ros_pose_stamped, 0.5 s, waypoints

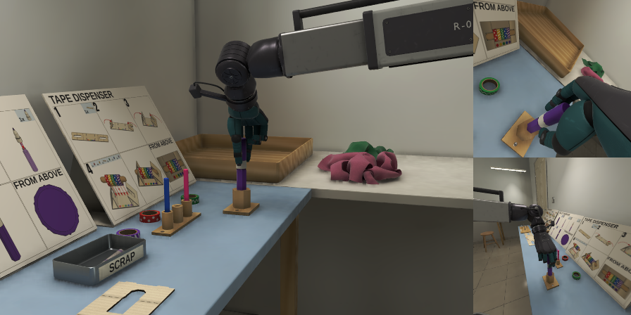R 637 -252 920, 0 1 -100, -12 -99 -1, 29, tips 15 26 122, 23 69 123, 6 70 122, -9 32 78, -18 32 70. Base. Camera 516 857 1117, 12 -98 -17, -99 -12 -1
pose: {position: {x: 0.6371, y: -0.2515, z: 0.9201}, orientation: {x: -0.998, y: 0.058, z: 0.000, w: 0.003}}
gripper: {position: 0.0289}
thumb: {thumb_x: 0.0148, thumb_y: 0.0257, thumb_z: 0.1218}
index: {index_x: 0.0235, index_y: 0.0693, index_z: 0.1229}
middle: {middle_x: 0.0061, middle_y: 0.0699, middle_z: 0.1225}
ring: {ring_x: -0.0085, ring_y: 0.0319, ring_z: 0.0783}
little: {little_x: -0.0180, little_y: 0.0325, little_z: 0.0703}
base: {forward: 0.0000, left: 0.0000, turn_left: 0.000}

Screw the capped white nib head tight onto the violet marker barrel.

pose: {position: {x: 0.6345, y: -0.2525, z: 0.9202}, orientation: {x: -0.892, y: -0.452, z: 0.001, w: -0.001}}
gripper: {position: 0.0291}
thumb: {thumb_x: 0.0149, thumb_y: 0.0256, thumb_z: 0.1219}
index: {index_x: 0.0233, index_y: 0.0694, index_z: 0.1224}
middle: {middle_x: 0.0061, middle_y: 0.0700, middle_z: 0.1224}
ring: {ring_x: -0.0086, ring_y: 0.0317, ring_z: 0.0778}
little: {little_x: -0.0179, little_y: 0.0325, little_z: 0.0712}
base: {forward: -0.0002, left: 0.0001, turn_left: 0.000}
